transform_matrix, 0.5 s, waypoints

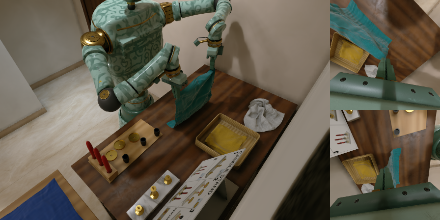R 452 -104 263, 15 6 -99, -99 1 -15, 2. L 453 180 273, 7 0 -100, -38 93 -3, 2. Base. Camera 897 -651 897, -48 50 -72, 74 67 -2
right matrix: 0.000 -0.989 0.149 0.452 -0.998 0.009 0.060 -0.104 -0.060 -0.149 -0.987 0.263; gripper: 0.002
left matrix: -0.924 -0.375 0.074 0.453 -0.376 0.927 0.000 0.180 -0.068 -0.028 -0.997 0.273; gripper: 0.002
base: 0.000 0.000 0.000

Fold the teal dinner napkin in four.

right matrix: -0.004 -0.999 0.034 0.388 -0.998 0.006 0.059 -0.103 -0.059 -0.033 -0.998 0.332; gripper: 0.000
left matrix: -0.780 -0.624 -0.035 0.389 -0.625 0.781 0.001 0.179 0.027 0.022 -0.999 0.341; gripper: 0.000
